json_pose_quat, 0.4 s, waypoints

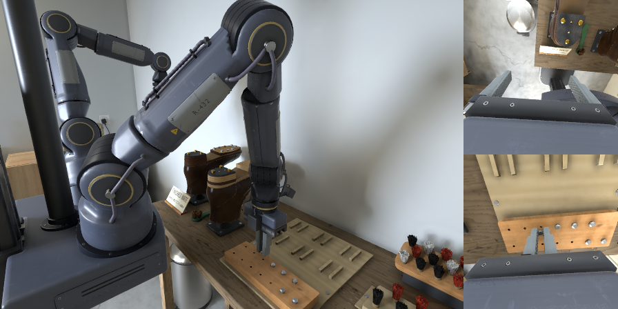R 375 -288 55, 0 0 -100, -1 -100 0, 10. L 364 257 341, 0 0 -100, 0 -100 0, 110. Base. Camera -43 -671 473, 61 75 -27, 78 -63 0
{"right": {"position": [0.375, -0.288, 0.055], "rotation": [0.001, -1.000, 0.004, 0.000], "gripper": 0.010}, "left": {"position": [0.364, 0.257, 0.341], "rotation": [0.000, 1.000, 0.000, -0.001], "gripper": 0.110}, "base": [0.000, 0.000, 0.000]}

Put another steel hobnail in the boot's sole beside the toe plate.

{"right": {"position": [0.400, -0.259, 0.169], "gripper": 0.000}, "left": {"position": [0.363, 0.257, 0.341]}}
